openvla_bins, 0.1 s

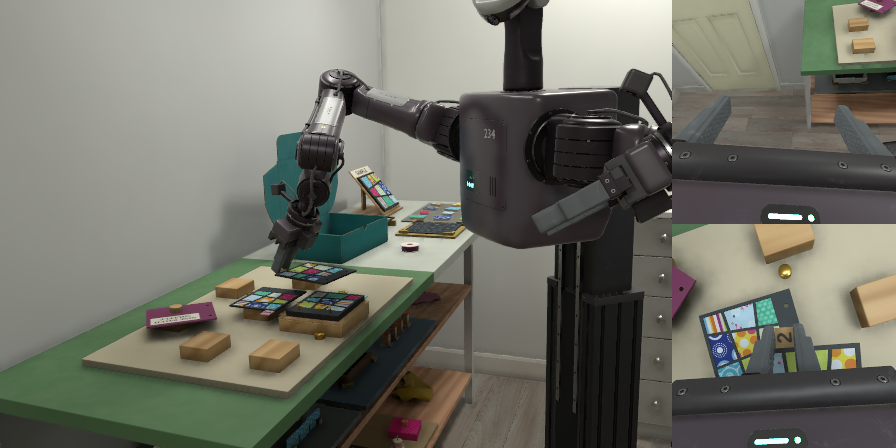R -119 90 1492, -36 80 48, 60 -19 77, 19. L 233 -2 742, -82 48 30, 36 3 93, 110. Base. Camera 491, -5 -98 -20

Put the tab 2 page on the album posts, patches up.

133 129 126 129 143 131 0 128 128 128 128 128 128 255 128 128 128
